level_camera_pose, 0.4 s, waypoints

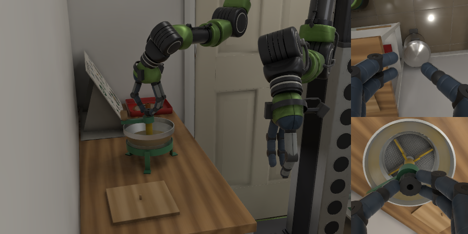R -89 390 1169, 1 100 -1, 90 -1 -44, 21, tips 0 -20 145, 12 17 146, -12 18 146. L 213 360 714, 0 100 0, 4 0 -100, 30, tips 0 24 146, 12 -23 147, -12 -23 147. Base. Camera 569, 0 34 94, 100 1 0
R478597542501600499590499456021t500500500i500500500m500500500 L553590429500600500504500400030t500500500i500500500m500500500 B500500500

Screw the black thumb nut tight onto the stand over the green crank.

R478597543500600500537500407007t500499500i500500501m500500501
